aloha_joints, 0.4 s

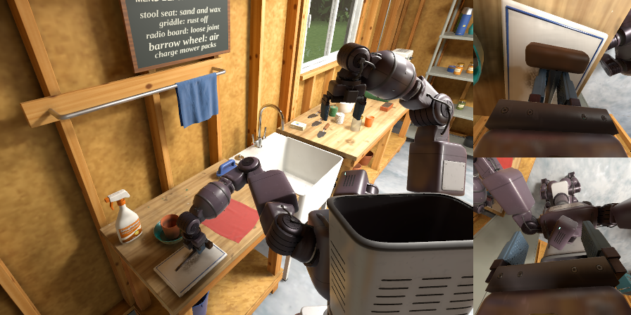R joints 159 40 -65 78 -33 115 -84, 314 58 1535, -1 0 -100, 0 -100 0, 94. L joints 102 29 122 128 99 88 4, 309 547 945, 14 -14 -98, -65 -76 2, 22. Torso joints 197. Camera -464 423 1878, 84 -4 -53, -5 -100 0
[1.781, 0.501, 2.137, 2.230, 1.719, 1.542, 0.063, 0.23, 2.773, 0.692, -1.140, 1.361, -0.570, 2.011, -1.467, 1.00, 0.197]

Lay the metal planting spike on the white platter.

[1.737, 0.495, 2.210, 2.206, 1.789, 1.513, 0.062, 0.49, 2.773, 0.693, -1.140, 1.362, -0.570, 2.011, -1.467, 1.00, 0.197]
